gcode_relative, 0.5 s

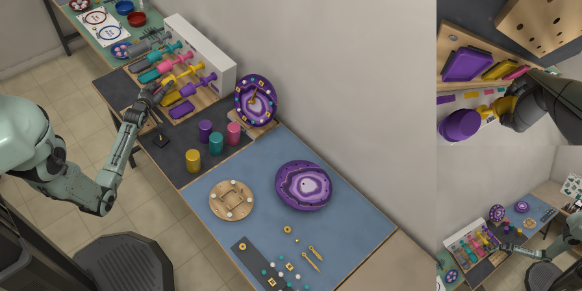R 650 359 114, 97 15 20, 1 76 -65, 38, tips 19 27 148, 32 84 150, 8 85 150, -13 51 68. Base. Camera 131 -614 1210, 36 44 -82, 78 -63 1

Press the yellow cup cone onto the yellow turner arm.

G91 G1 X13.4 Y-0.1 Z0.5 A0.0 B1.5 C0.5 S23.2
M100 (thumb) -0.9 -1.0 1.0
M100 (middle) 0.1 1.0 1.0
